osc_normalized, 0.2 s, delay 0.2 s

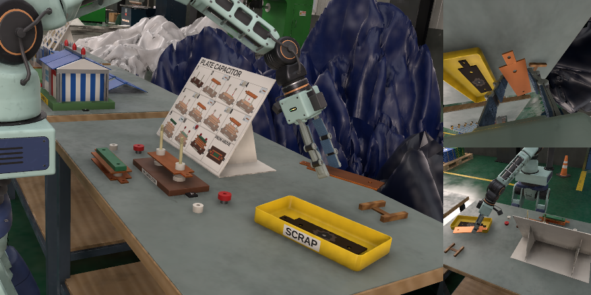R 722 -87 109, 30 -41 -86, 90 42 11, 55. Base. Camera -69 -895 457, 50 82 -29, 86 -50 9

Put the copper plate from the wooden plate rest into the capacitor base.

[-0.223, 0.199, 0.066, 0.000, 0.000, -0.078, 0.34, 0.000, 0.000, 0.000]
